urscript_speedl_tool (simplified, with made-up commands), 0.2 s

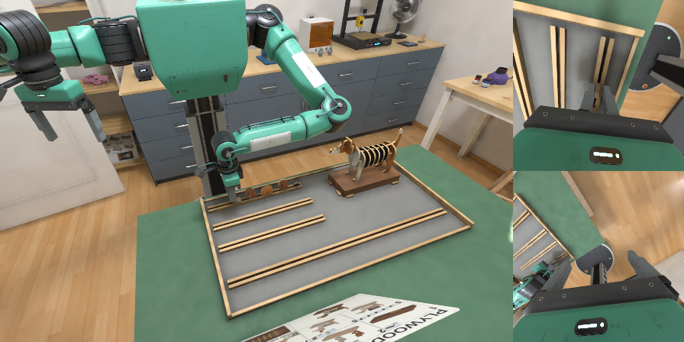R -427 297 503, 0 100 1, -100 0 7, 110. L -108 630 628, 0 100 0, -33 0 94, 17. Base. Camera 687, -2 64 77, 100 3 0

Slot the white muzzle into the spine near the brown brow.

right: speedl(in_tool([0.000, 0.000, 0.000, 0.00, 0.00, 0.00]), a=5)
right: rq_move(0)
left: speedl(in_tool([0.001, 0.002, 0.024, 0.00, 0.00, 0.00]), a=5)
left: rq_move(216)
set_base([0.000, 0.000, 0.00])
